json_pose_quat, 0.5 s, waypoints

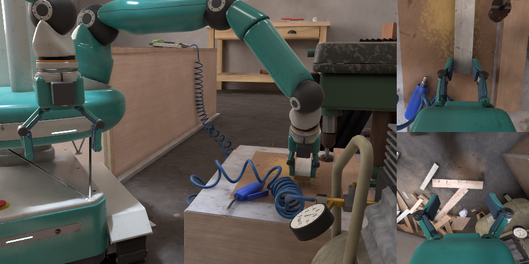R 437 36 171, 0 0 -100, 0 100 0, 96. L 409 613 45, -35 35 -87, 71 71 0, 39. Camera 1085 -52 346, -86 46 -22, 47 88 0
{"right": {"position": [0.437, 0.036, 0.171], "rotation": [0.001, 0.000, -1.000, 0.000], "gripper": 0.096}, "left": {"position": [0.409, 0.613, 0.045], "rotation": [0.238, -0.370, -0.892, -0.099], "gripper": 0.039}}

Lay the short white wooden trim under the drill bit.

{"left": {"position": [0.422, 0.634, 0.043], "rotation": [0.237, -0.378, -0.888, -0.105], "gripper": 0.030}}
